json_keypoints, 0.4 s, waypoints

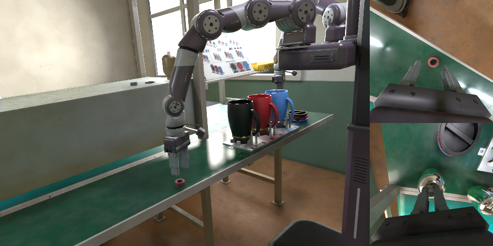R 472 -413 893, 0 0 -100, -34 94 0, 18. L 260 595 814, 0 0 -100, -34 94 0, 53. Base. Camera -418 1100 1197, 75 -61 -25, -64 -76 -9
{"right": {"points": [472.2, -413.0, 1013.0, 478.1, -431.1, 893.1, 465.2, -395.5, 893.0]}, "left": {"points": [260.8, 595.9, 934.3, 247.8, 629.9, 814.2, 272.7, 560.8, 814.4]}, "base": [0.0, 0.0, 0.000]}

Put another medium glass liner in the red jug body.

{"right": {"points": [450.5, -342.0, 1133.0, 455.6, -357.8, 1013.0, 444.1, -326.1, 1013.1]}, "left": {"points": [260.7, 595.7, 934.5, 247.7, 629.7, 814.5, 272.6, 560.6, 814.6]}, "base": [0.1, -0.1, 0.000]}
